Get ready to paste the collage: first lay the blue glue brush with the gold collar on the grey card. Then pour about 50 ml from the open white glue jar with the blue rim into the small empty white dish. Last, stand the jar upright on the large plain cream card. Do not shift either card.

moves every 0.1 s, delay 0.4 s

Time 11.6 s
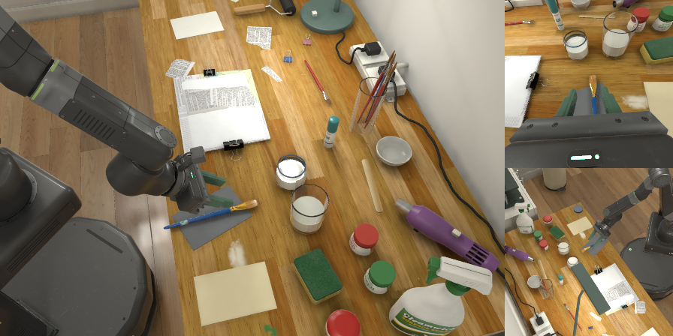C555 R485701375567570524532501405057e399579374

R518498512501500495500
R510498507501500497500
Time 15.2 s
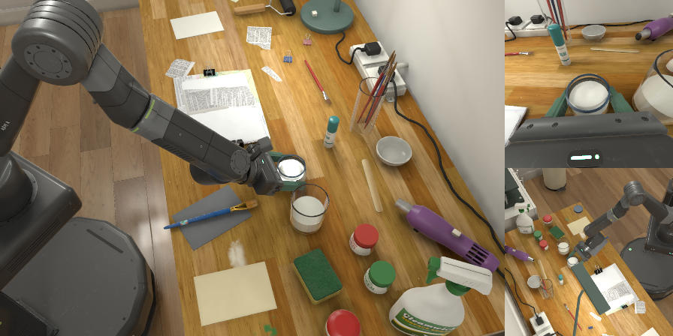C555 R523714395580553530535500406072e428601376

R499495500
R500489500
R500479500499500500500
R501472500498500500500
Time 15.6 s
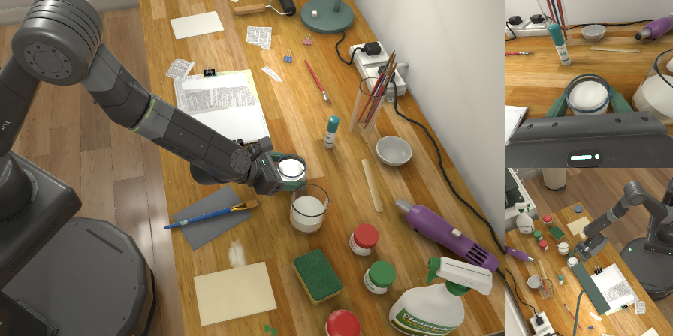C555 R523714395579553530535500406072e428601376

R506464500496500499500
R513463500495501499500
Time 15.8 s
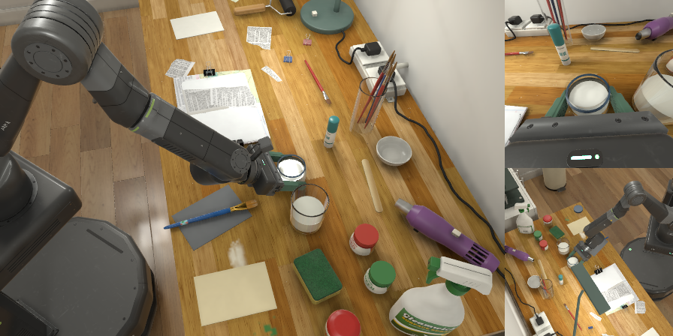C555 R523713395579553530535500406072e428601376

R526470500495501499500
R539480501495501499500
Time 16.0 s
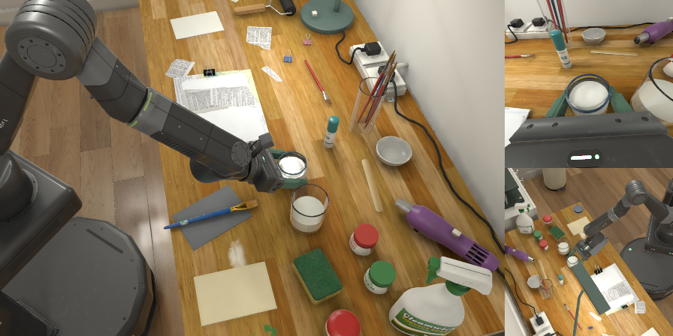C555 R524709395579553530535499406072e426598377

R547490502495502499500
R549495503495502499500
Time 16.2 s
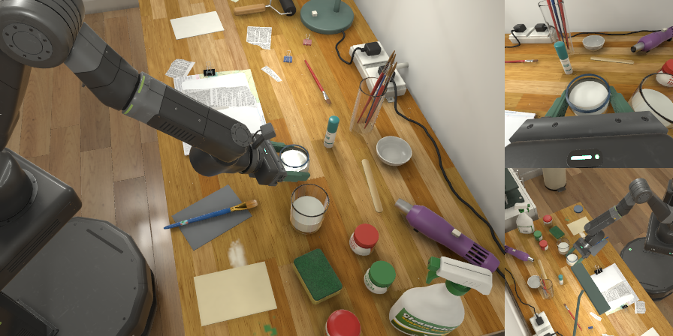C555 R525702395579554529536497407072e422594380

R549498502495501499500
R548498502495501499500
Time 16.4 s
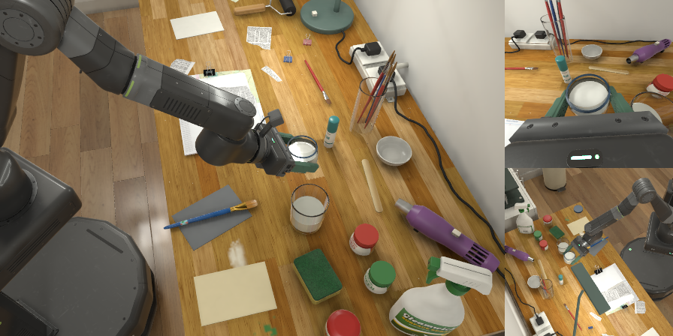C555 R530695395580554526535493407072e420593383

R548499501495502498500
R548499502495501498500
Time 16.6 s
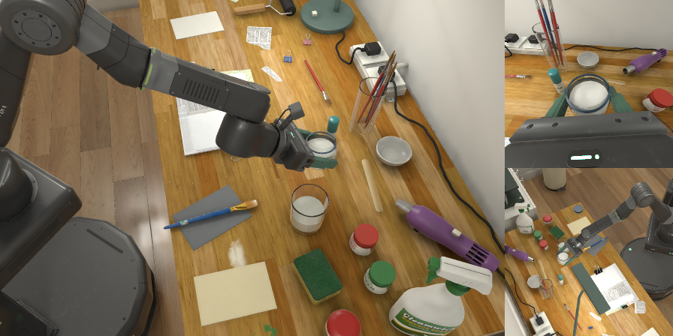C555 R541693395580555524534490407072e424597387

R548500502495501499500
R545500501495500499500
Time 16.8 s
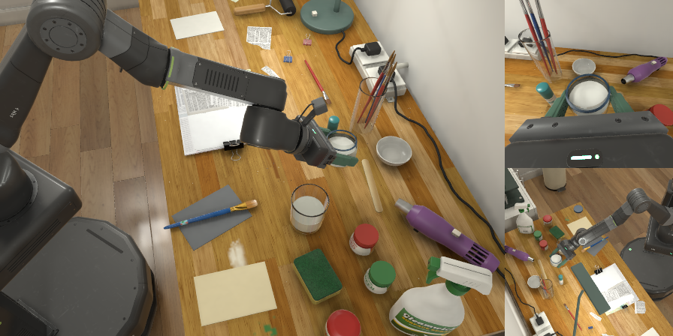C555 R552693396580556521534486407072e430603390

R532502501492497498500
R517503501488492497500
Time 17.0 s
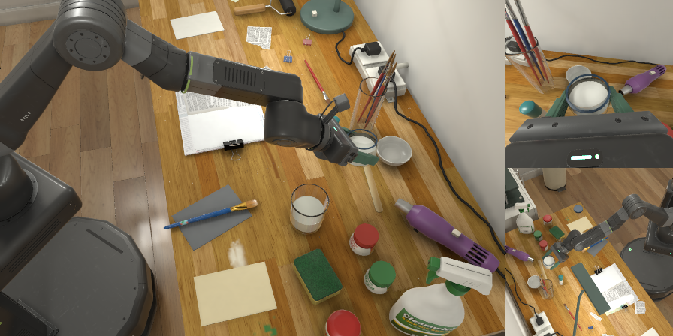C555 R563692396581556518533483407072e435610392

R509503502486490496500
R508503502486489496500
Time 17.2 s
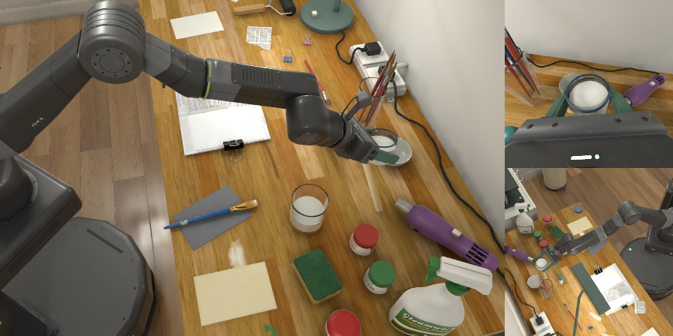C555 R573692396581557515532479408072e442619394

R507504503486489497500
R506503502486490496500
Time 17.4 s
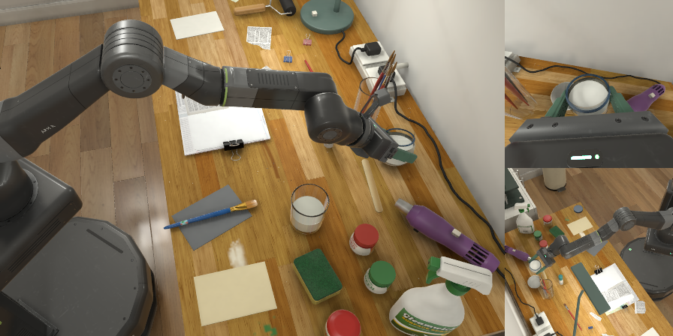C555 R581693397581557514534473410072e446628394

R505502503488491495500
R505501502490492496500
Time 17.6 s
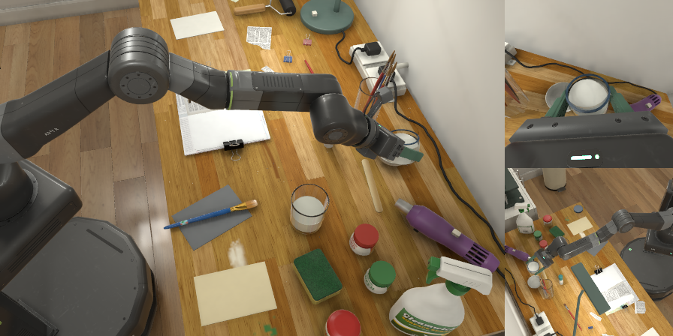C555 R584694397582556514540463416072e447631395

R503500502493494497500
R501500501495496498500
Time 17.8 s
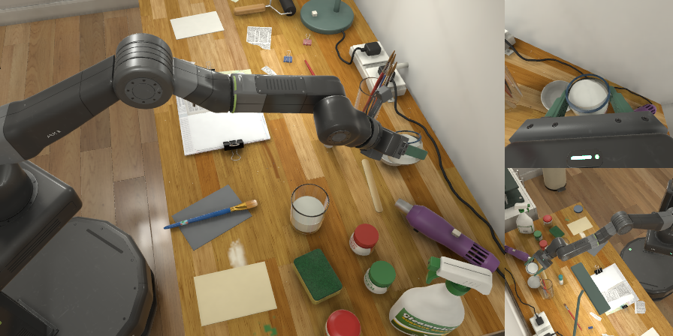C555 R586695398582556515546453424072e449635395

R500498500497498499500
R499498500
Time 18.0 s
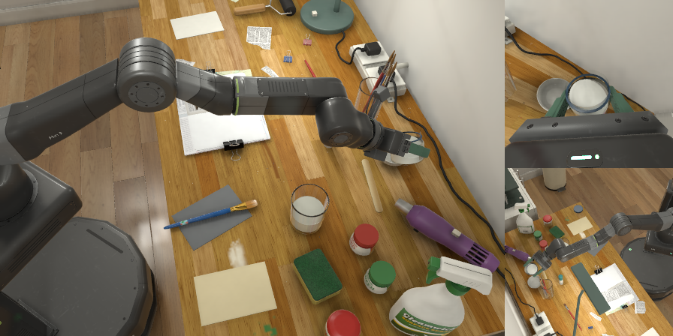C555 R587696399583554515549445433072e450637395

hold
hold
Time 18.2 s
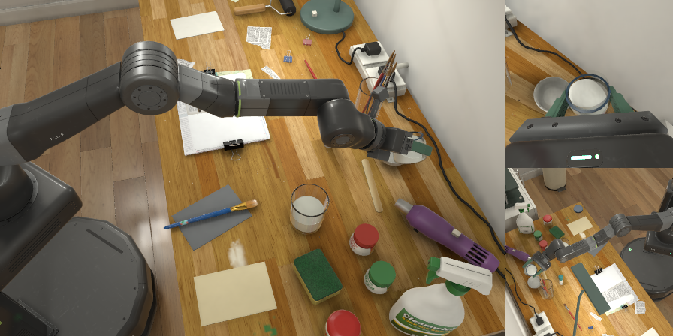C555 R589696399583553516551440439072e450638395

hold
hold
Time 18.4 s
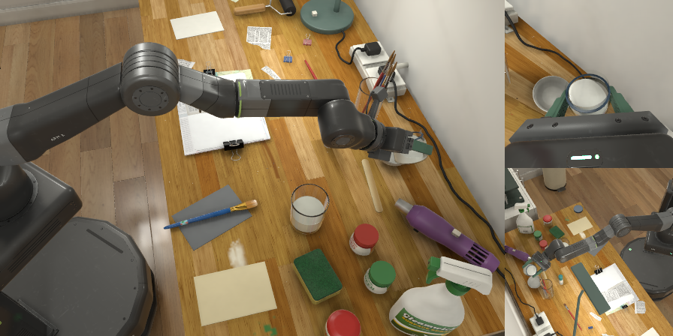C555 R589696399583553516552438441072e450639395

hold
R498497499
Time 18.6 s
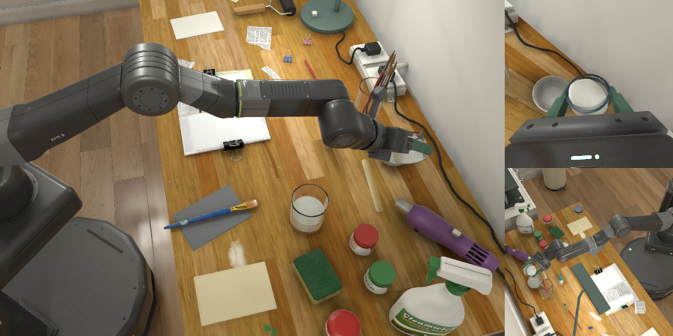C555 R589697399583553516552438441072e451639395

hold
hold
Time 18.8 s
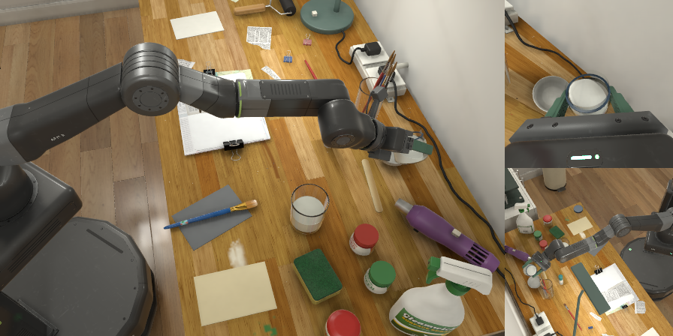C555 R589696399583553516552438441072e450639395

hold
hold
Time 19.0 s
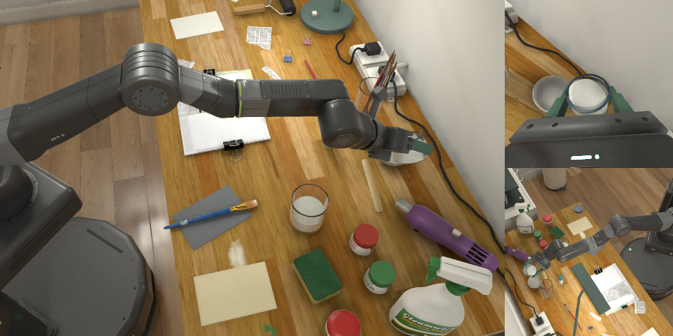C555 R589696399583553516552438441072e450639395

hold
hold
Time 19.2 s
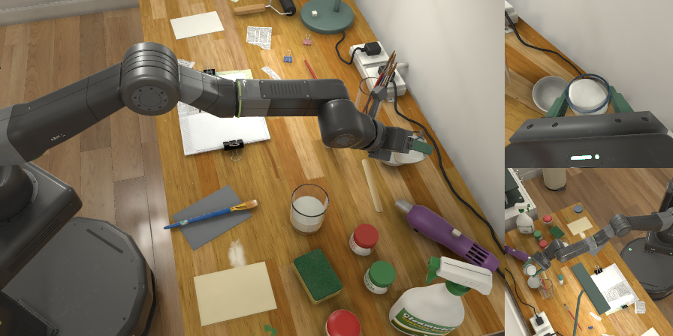C555 R589696399583553516551438441072e450639395

hold
hold
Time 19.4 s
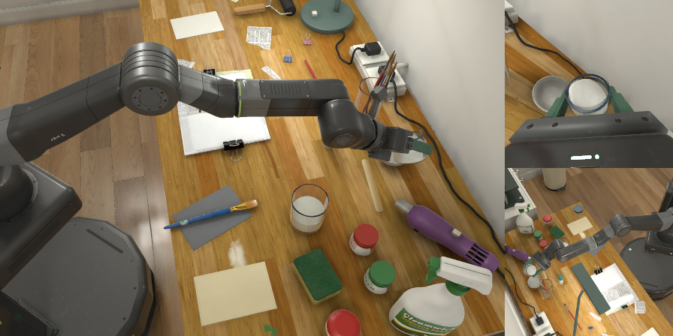C555 R589696399583553516552438441072e450639395

hold
hold
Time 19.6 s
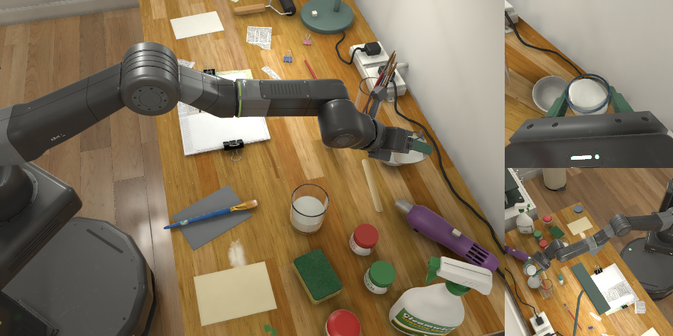C555 R589696399583553516552438441072e450639395

hold
hold
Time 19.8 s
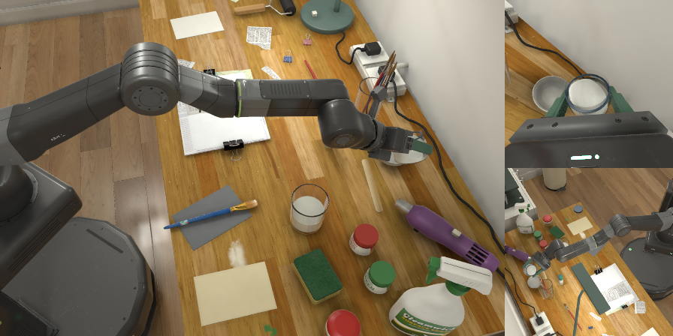C555 R589696399583553516552438441072e450639395

hold
hold
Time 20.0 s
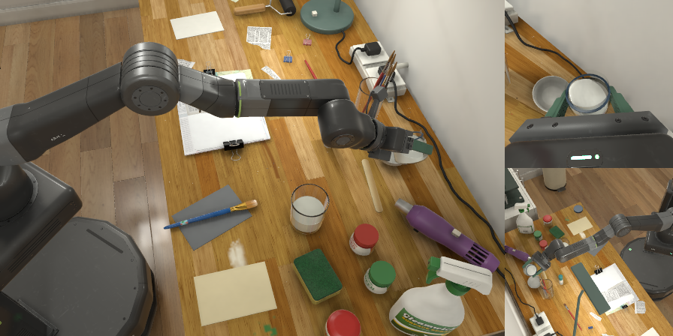C555 R589696399583553516552438441072e450639395

hold
hold
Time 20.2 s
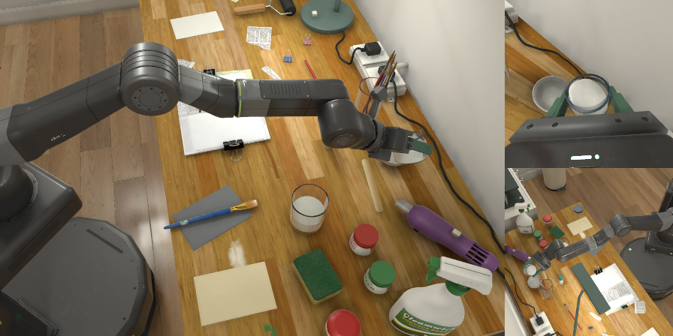C555 R589696399583553516552438441072e450639395

hold
hold
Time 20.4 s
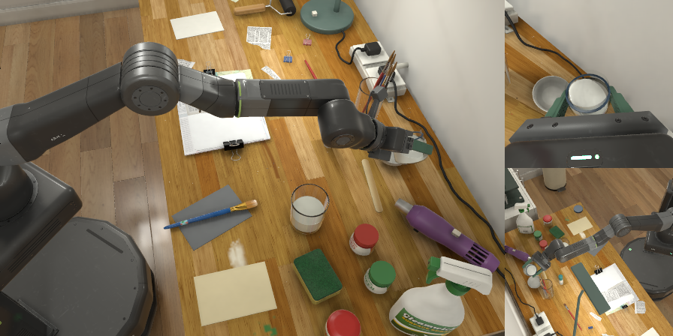C555 R589696399583553516552438441072e450639395

hold
hold
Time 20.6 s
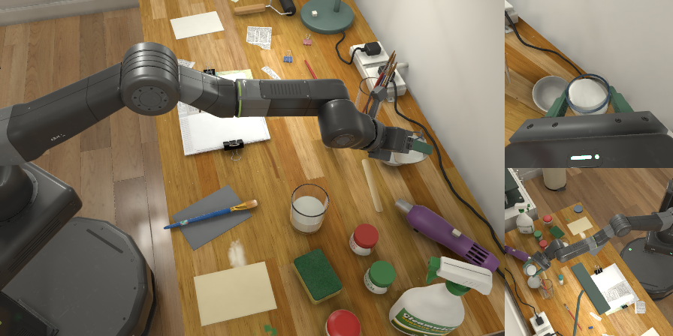C555 R589696399583553516552438441072e450639395

hold
hold
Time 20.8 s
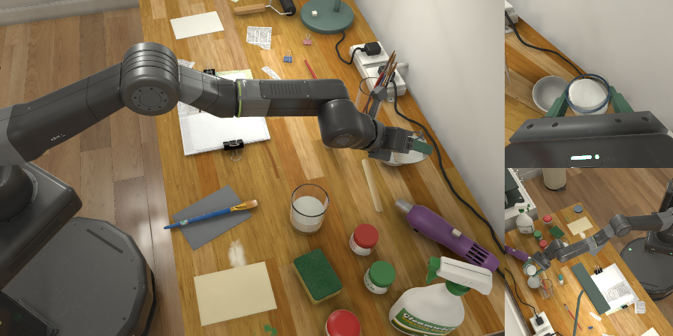C555 R589696399583553516552438441072e450639395

hold
hold
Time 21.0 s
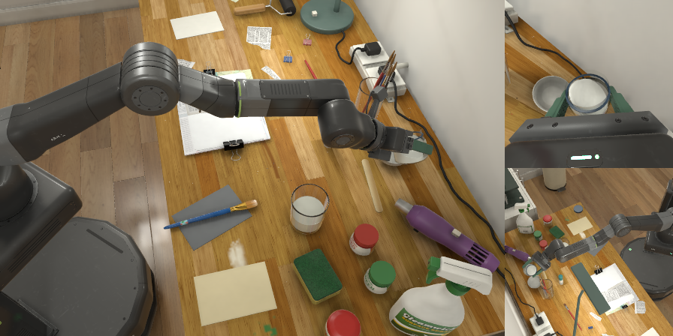C555 R589696399583553516552438441072e450639395

hold
hold
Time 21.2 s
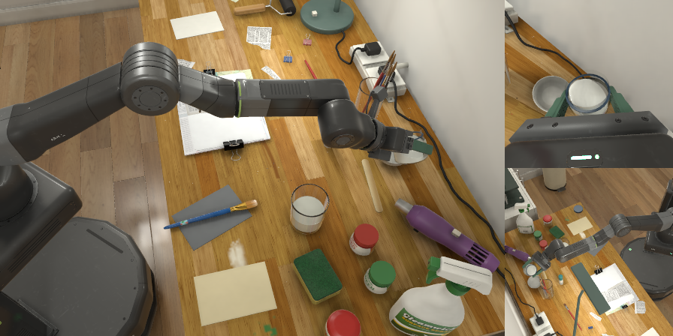C555 R589696399583553516552438441072e450639395

hold
R501499498496497499500
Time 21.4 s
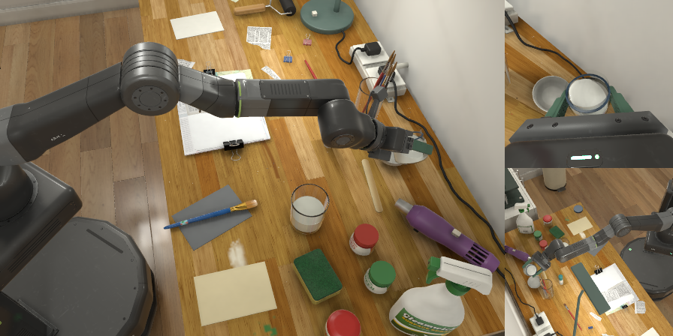C555 R589696399583553516552438441072e450639395

R504499497492494498500
R505499499489493496500
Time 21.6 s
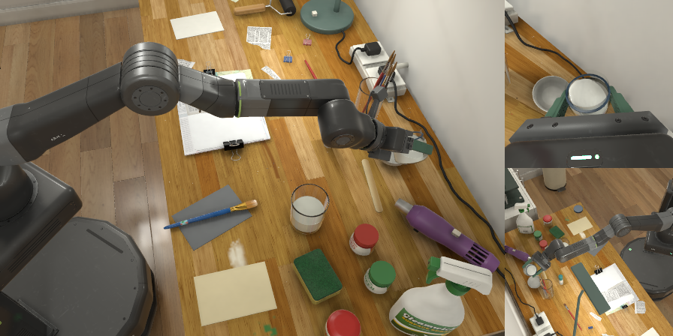C555 R589696399583553516552438441072e450639395

R504499502487492496500
R502499503487492496500
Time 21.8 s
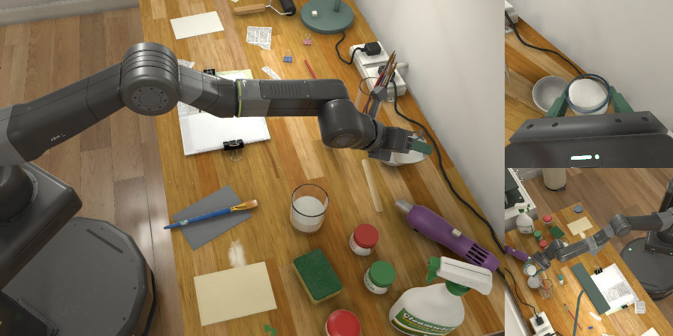C555 R589696399583553516552438441072e450639395

R501498502488492496500
R499498502490494496500
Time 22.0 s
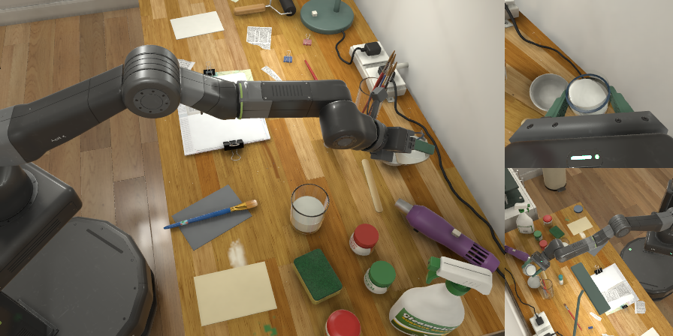C555 R590696398583553517553434447072e451641394

R499499502493495497500
R499499502494496498500
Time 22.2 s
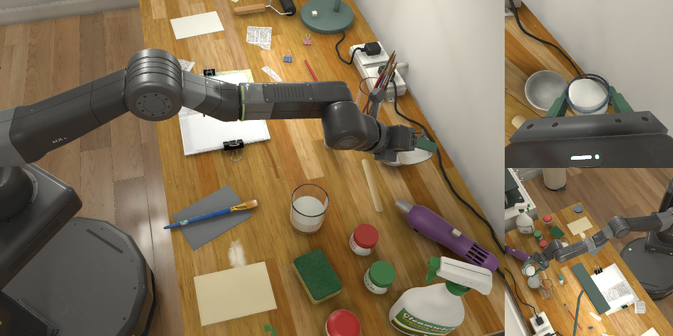C555 R591697399584552517554427458072e452643395

R499498500494497498500
R499498501494497497500
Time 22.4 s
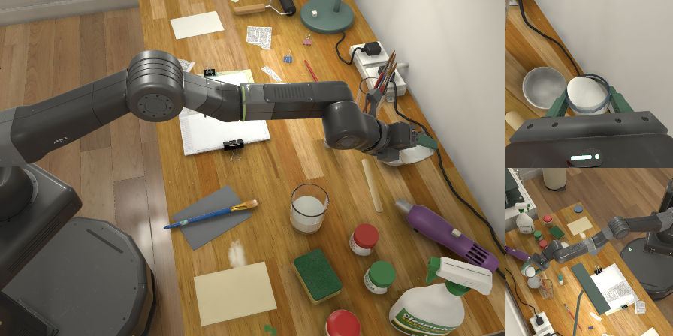C555 R592697399584552517554422468072e452643395

R499498501494496497500
R499499501495496498500
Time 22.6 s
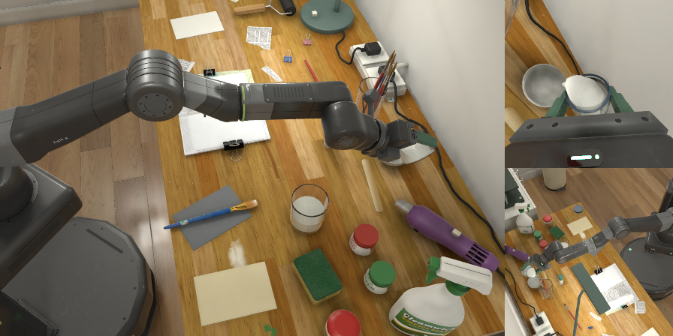C555 R592697400585551517553419475072e452643395

R499499500495497498500
R499499501494497498500
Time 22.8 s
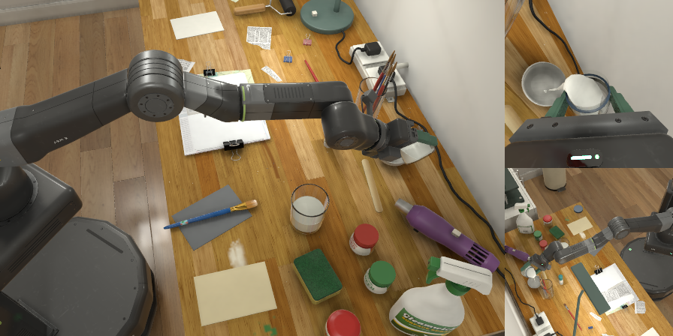C555 R592697400585550517553417480072e452643395

R499499502494496497500
R499499501494496497500
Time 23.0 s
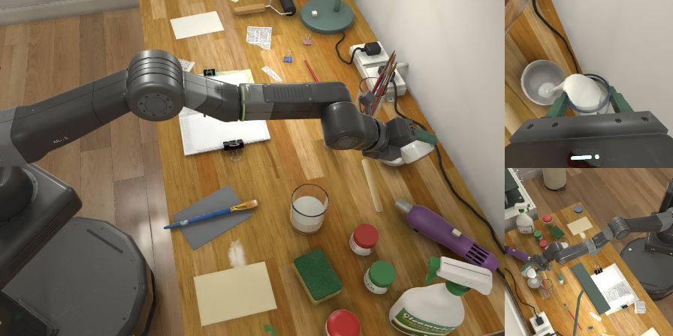C555 R592697400585549517551415486072e452643396

R498498500495497497500
R498498501495497497500
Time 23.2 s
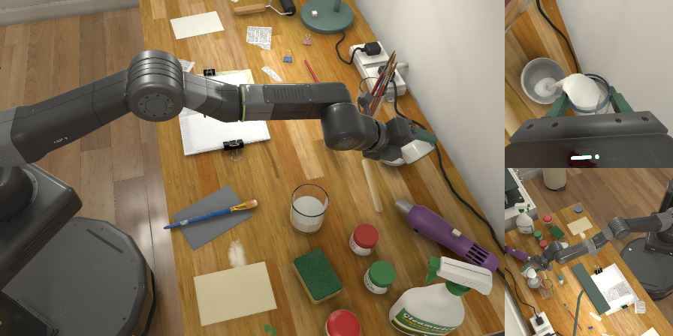C555 R592697400586549517551414490072e452644395

R499498502494497498500
R499498501494497498500
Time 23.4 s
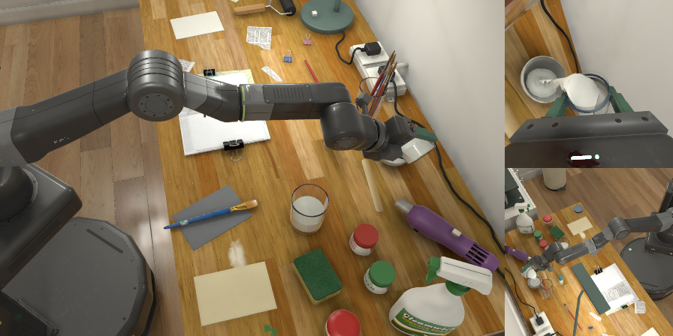C555 R592697401586548517549413496072e452644396

R499498501495497497500
R499498500497498498500
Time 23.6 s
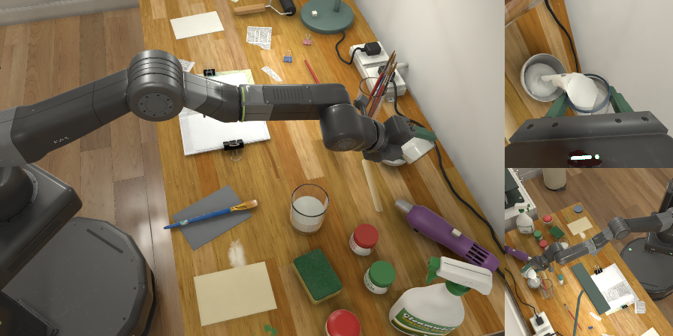C555 R592697401587547517547412501071e452643396

hold
hold
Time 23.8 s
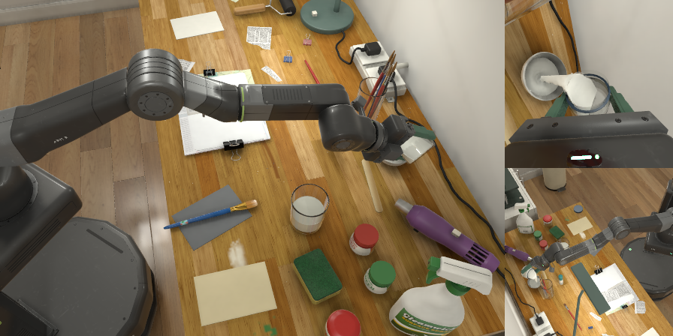C555 R592697402587546517546411506071e452643396

hold
hold
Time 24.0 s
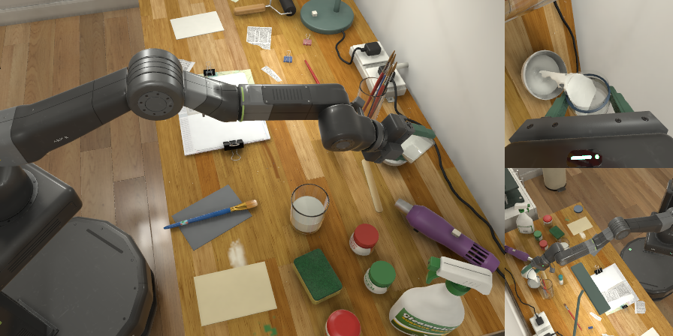C555 R592697402588545518544411511071e452643396

hold
hold
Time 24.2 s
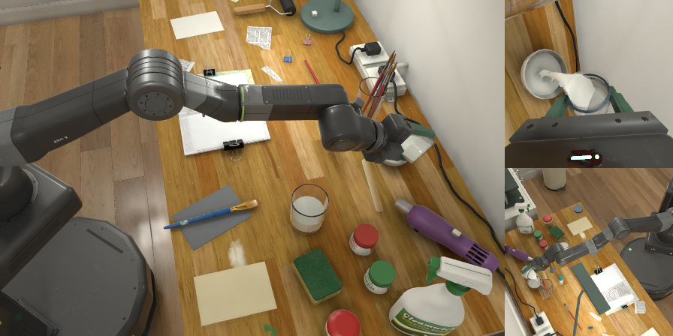C555 R593697402588545518543411512071e452643396

hold
hold
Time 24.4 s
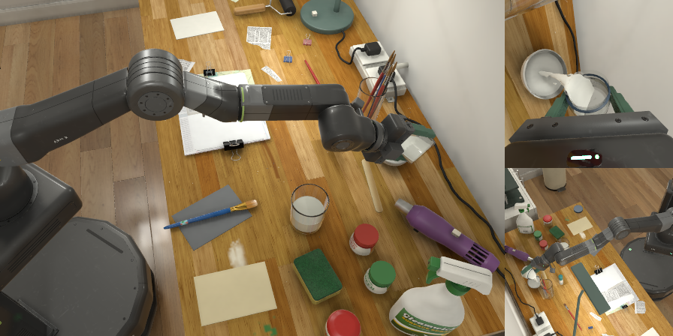C555 R593697402588545518543411512071e452643396

hold
hold
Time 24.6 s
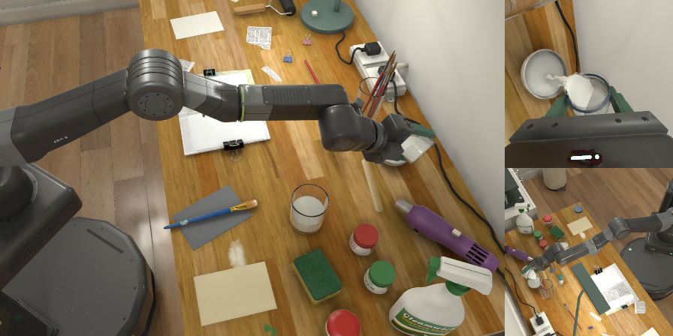C555 R593697402588545518544411512071e452643396

hold
R498498499504503502500
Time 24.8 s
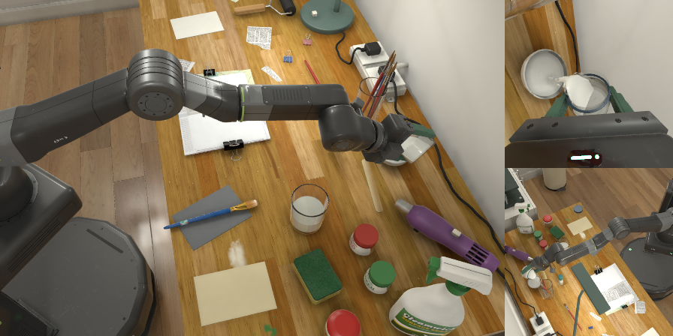C555 R592697402588545518544411512071e452643396

R498498498509505504500
R498498497512506505500
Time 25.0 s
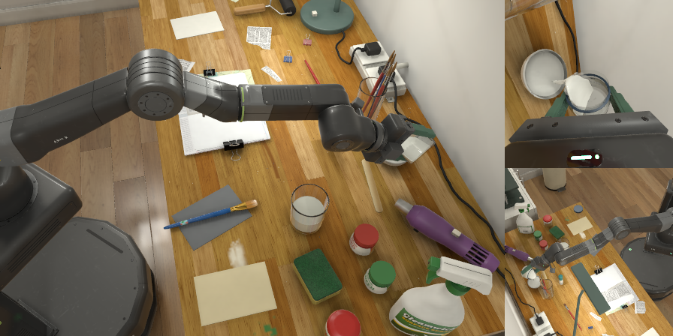C555 R592697402588545518544411512071e452643396

R498498496513507505500
R497497497513508505500
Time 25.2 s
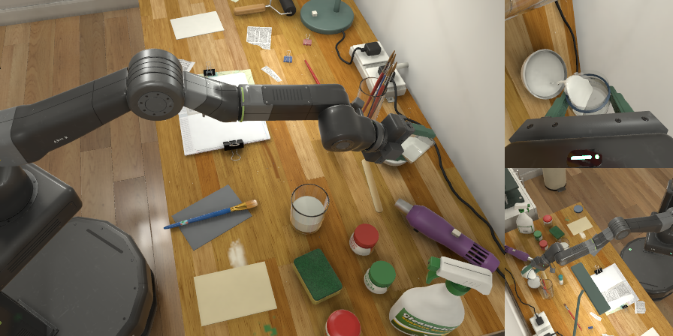C555 R592697402588545518544411512071e452643396

R497497497513508505500
R497497497513508505500
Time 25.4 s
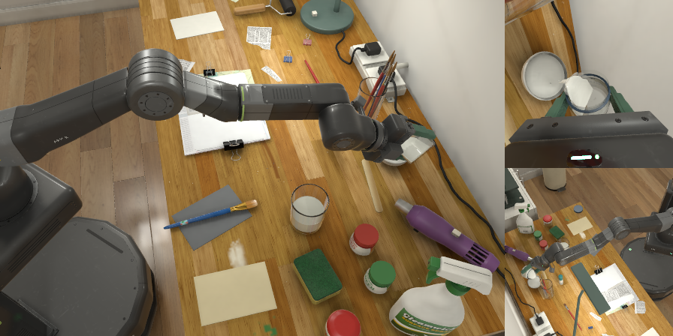C555 R592697402587547517547412504071e452643396

R498498497513508504500
R497498497513509504500
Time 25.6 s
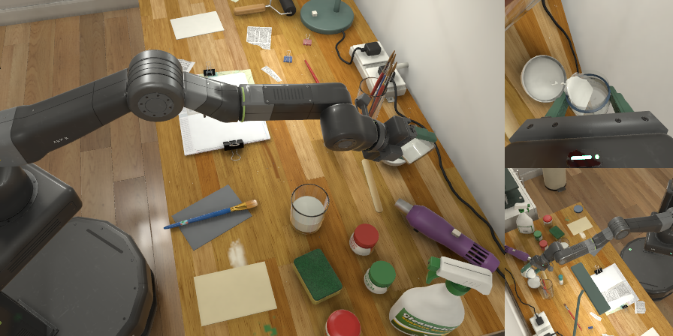C555 R592697401586548517550414493071e452644395

R496498496514509504500
R495497496514509504500
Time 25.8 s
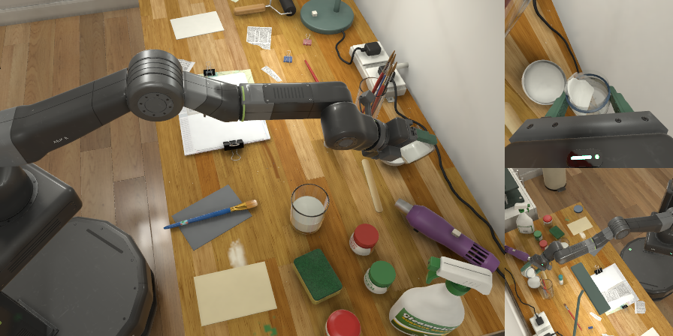C555 R592697400585550517553417481071e452643395

R494497496513508504500
R495497498509506502500
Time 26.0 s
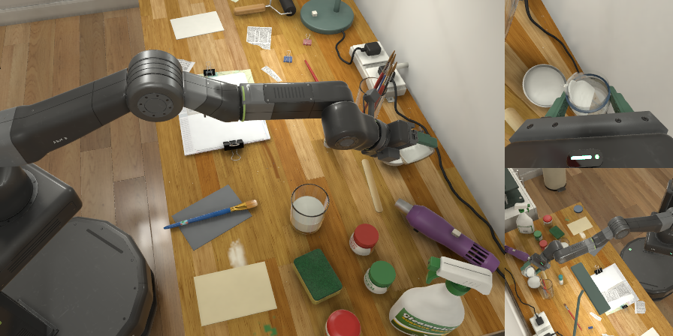C555 R592697400584551517554422469071e452643395

R497498498505504501500
R498499499503502501500
